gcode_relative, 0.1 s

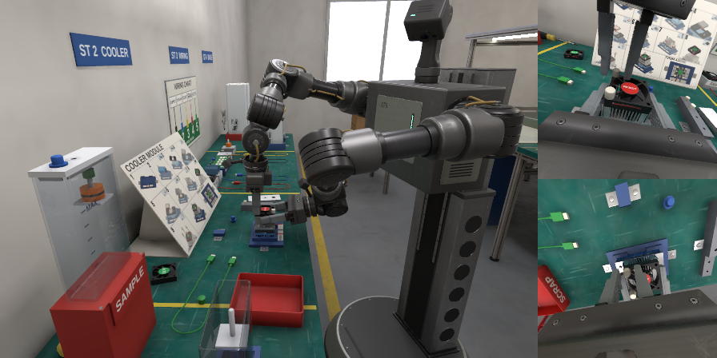R 553 -4 103, 0 -1 -100, -26 -97 1, 24. L 523 -21 71, 94 -26 -21, -26 -97 0, 65. Base. Camera 701 826 506, -21 -91 -35, -97 22 -1

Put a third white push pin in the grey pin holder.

T1 G91 G1 X0.0 Y0.0 Z0.0 A0.0 B0.0 C0.0 S0.3
T2 G91 G1 X0.0 Y0.0 Z0.0 A0.0 B0.0 C0.0 S55.3
